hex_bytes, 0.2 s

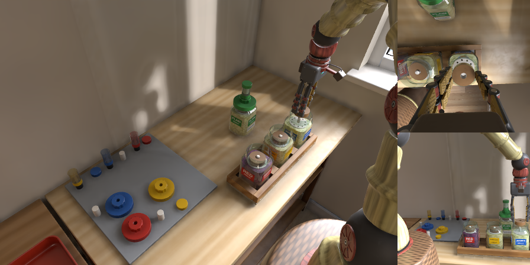R 369 653 806, -1 100 0, 70 0 71, 52. Base. Camera 854, -1 70 72, 100 1 0

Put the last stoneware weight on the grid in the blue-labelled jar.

7F68058A98087FA8019F8800800800
